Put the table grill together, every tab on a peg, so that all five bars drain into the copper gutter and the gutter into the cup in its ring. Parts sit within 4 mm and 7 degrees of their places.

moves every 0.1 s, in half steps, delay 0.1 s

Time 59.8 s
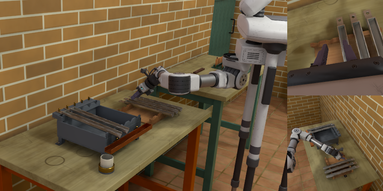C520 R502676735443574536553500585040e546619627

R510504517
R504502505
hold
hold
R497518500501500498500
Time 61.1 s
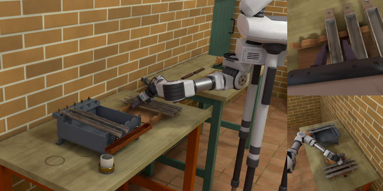C520 R502690740443574536553499585040e544629631

hold
R500500500500500500478
hold
hold
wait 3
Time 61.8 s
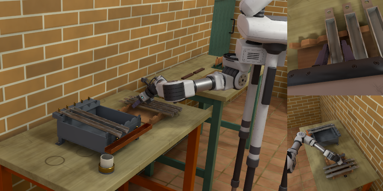C520 R502690740443574536553499585028e544629631

hold
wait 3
R500480500
R498460496
R489440482e509450482
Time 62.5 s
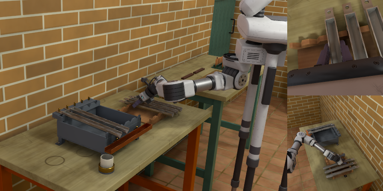C520 R502689740443574536553499585028e544628631

R480430463
R468436439
R458452419
R450462409502500501500e556462434
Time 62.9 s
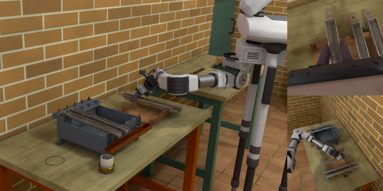C520 R497675730443574536553500585028e551616621

R450462406e556460444
R451462407e555464449
R451464407e551468458
R451464407e549466464
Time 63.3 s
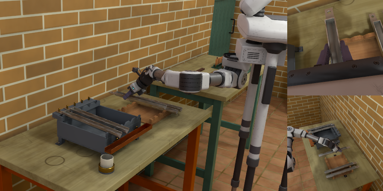C520 R488669713443573537553499585028e560611612

R451462407500498503500e547466470
R451462407e541478475
R451462407e537486477
R453462408500500500500e533492479
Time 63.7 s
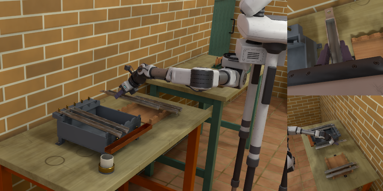C520 R477660691442572537553499585028e572604604

R453462408
R451466407499500502500
R451474407
R453486408502500501500
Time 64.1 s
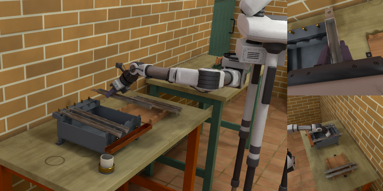C520 R468654675441572537553500585028e575605601

R455496412
R461506424
R469512440
R478512456
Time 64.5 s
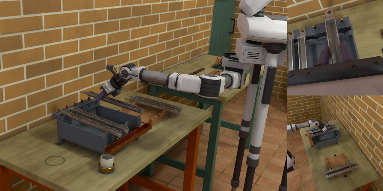C520 R459652657441571538553499585028e576612600

R484512468499500502500
R492506484
R499502494
hold
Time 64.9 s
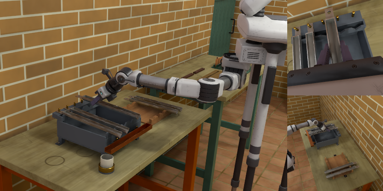C520 R455655650440571538554500584028e575616600

hold
R500500500
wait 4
R494502491
R489506482
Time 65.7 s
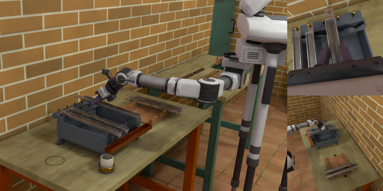C520 R455655649440571538553500585028e575616600

R485510474
R483512473
R487520481
R493528490
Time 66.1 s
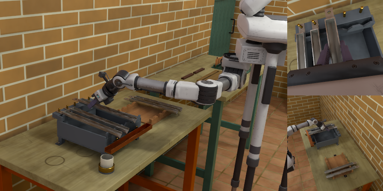C520 R451657644440571538553500585028e574618601

R498530496
R501524498500500497500
R500522500
R500516500
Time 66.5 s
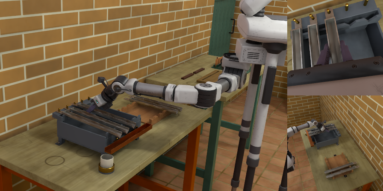C520 R451663643441571538553499585028e573622601

R501508498500500500500
hold
hold
R500502500500500500512
hold
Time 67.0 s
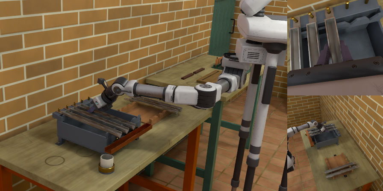C520 R451664643440570538553500585028e573623601

hold
R500500500
hold
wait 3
R500482500
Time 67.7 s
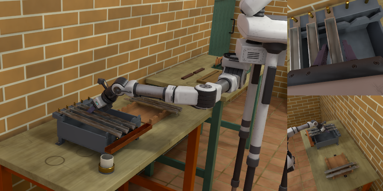C520 R451664643440570538553500585040e573623601

R500462500
R502436504
R506424512
R522440541
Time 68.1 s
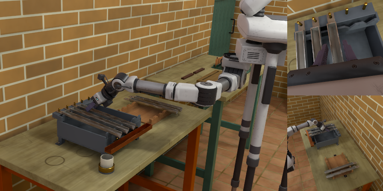C520 R451657643440570538553500585040e573619601

R538470570
R549502588500500497500
R553518591
R553526593
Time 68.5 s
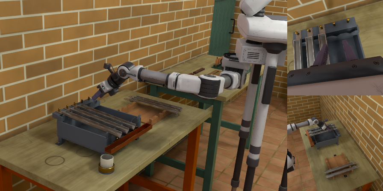C520 R458650656440571537553500585040e576611600

R553528593
R553528593498502499500
R553528593
R552526595
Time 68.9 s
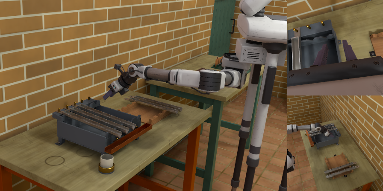C520 R469656675441572537553500585040e576605601

R553528593
R555526595500500497500
R553528593
R553528593
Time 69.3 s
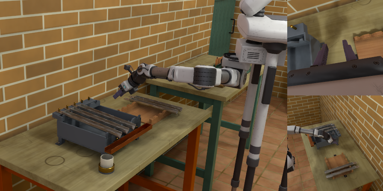C520 R482662698442573537553500585040e568603607

R553528593
R553528593498500499500
R555528595e442522552
R555528595e441520561
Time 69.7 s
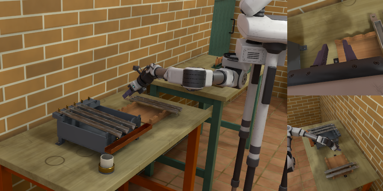C520 R493668717442573536553500585040e557608615

R553528593500500497500
R551528589
R549526585
R543522574
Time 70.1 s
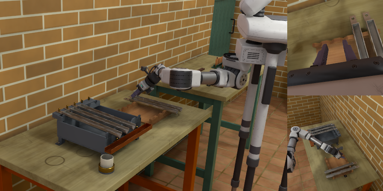C520 R502673734443574536553500585040e548613626

R535518560e465514564
R527514545
R518508533498500499500
R510504517
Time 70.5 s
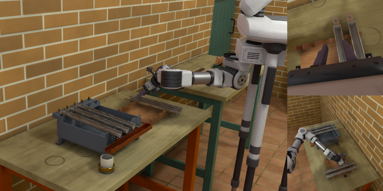C520 R510677747443574536553500585040e540617638

hold
hold
hold
R498516503
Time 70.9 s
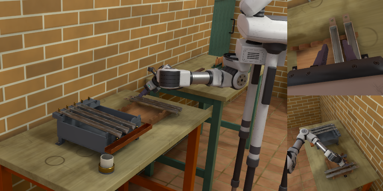C520 R511677749444575535553500585040e539617641

R495534504
R492548504
R492552504
R493544502
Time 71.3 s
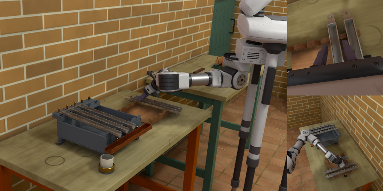C520 R510685750444575535553500585040e539621642

R496532502
R497518500
Re500502500
hold
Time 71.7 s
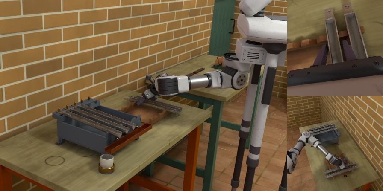C520 R509690751444575536553500585040e538626643

hold
R502502501501500498478
hold
R500500500
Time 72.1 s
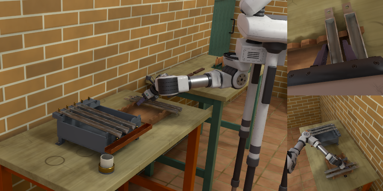C520 R509691751444575536553499585040e538626643

hold
hold
hold
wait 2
R500482500
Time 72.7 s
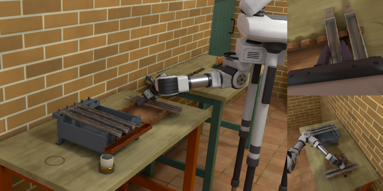C520 R509691751444575536553499585028e538626642

R498460496e501468496
R490440483
R482430464500500500500
R467436441502500501500
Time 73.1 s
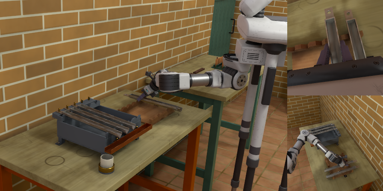C520 R508682748444575536553499585028e539621641

R456452421e544460426
R452462410e552460422
R451464407e556460427
R451464407e557464435
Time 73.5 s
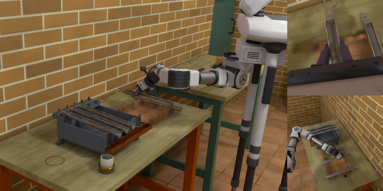C520 R499672732444574537553499585028e548612626

R451464407500498503500e558464441
R451466407
R451466407
R451468407
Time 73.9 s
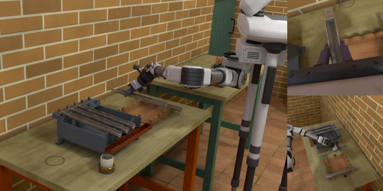C520 R489665713442573537553499585028e560605613

R451468407500500500500
R451470407
R450472406e538490476
R451476405499500502500e533498479
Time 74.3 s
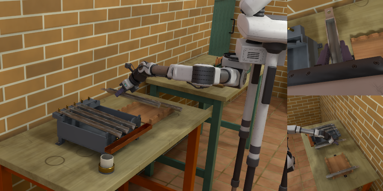C520 R479659693442573537553499585028e570601606

R453480406e527510480
R455484410e520520483
R456490415500498500500e512524487
R460496426e507524490
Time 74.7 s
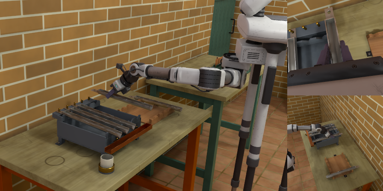C520 R468655672441572537553499585028e576605601

R468498439e506522492
R477502453500500500500e501522496
R485502467e502512497
R491502481e501506498
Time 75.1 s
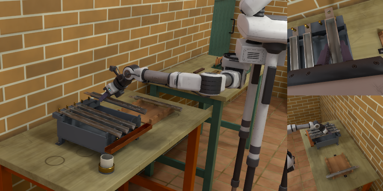C520 R462655662441572537553499585028e577609600

hold
hold
hold
hold
R496500492
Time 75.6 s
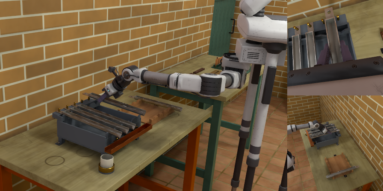C520 R462655661441572537553499585028e577610600

R489504482
R485508474500502500500
R483514473
R488520479
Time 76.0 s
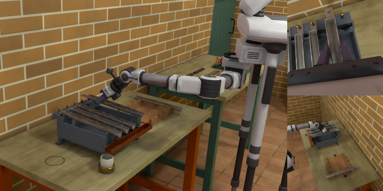C520 R459656657441571538554499584028e576612600

R494528488
R496528495
R500526500
R502520501
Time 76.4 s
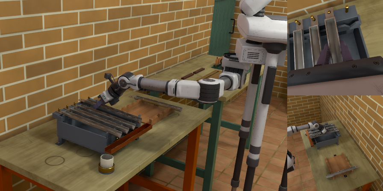C520 R458662654441571538554499584028e576616600

R503514500
R501508498501500498500
hold
hold
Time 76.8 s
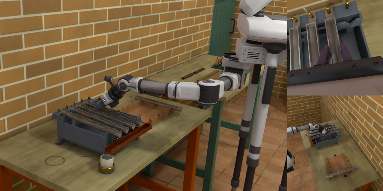C520 R458664654441571538553499585028e576617600

R500502500500500500512
R500500500
hold
hold
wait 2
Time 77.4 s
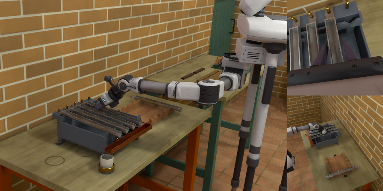C520 R458664654441571538553499585040e576617600

hold
R500482500
R502462501
R502436504
R506424512
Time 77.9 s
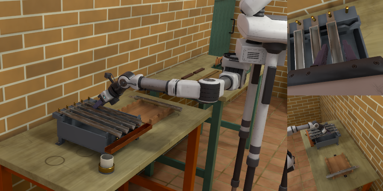C520 R458659654441571538553499585040e576616600

R520440540
R539472568
R549502588
R553518593498500499500
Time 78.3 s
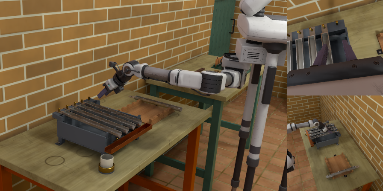C520 R464649664441571538553499585040e577607600

R553526593
R553526593
R553528593
R553528593
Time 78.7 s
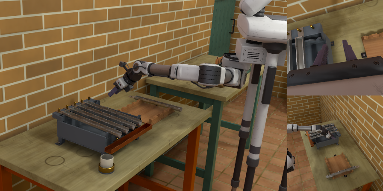C520 R475655684441572537553500585040e576600603

R552528595500500497500
R553528593
R553528593e455510531
R553528593e450514538
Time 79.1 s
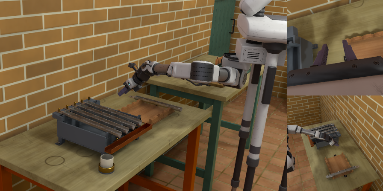C520 R486661704442573537553499585040e569599608

R555528595498500499500
R555528595
R553528593
R553528593e440522565
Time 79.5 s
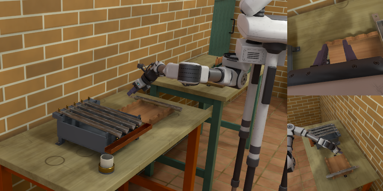C520 R497666723442573536553500585040e557603617

R555528595498500499500
R553528593
R553526591
R550524584
